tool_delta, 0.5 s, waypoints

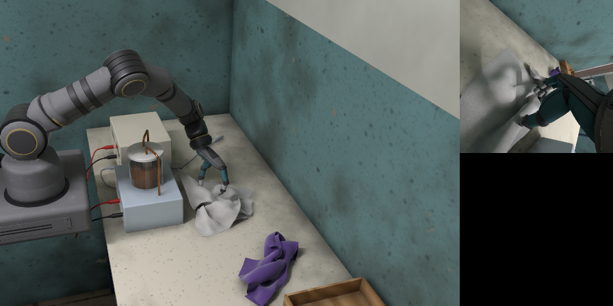R -24 787 1175, -16 96 -24, 85 1 -53, 56, tips 13 5 105, 18 73 105, 3 75 105. Base. Camera 836, 2 50 87, 100 -4 0

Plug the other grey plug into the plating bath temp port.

R509501529500500500484t501514499i500493500m500493499 B500500500
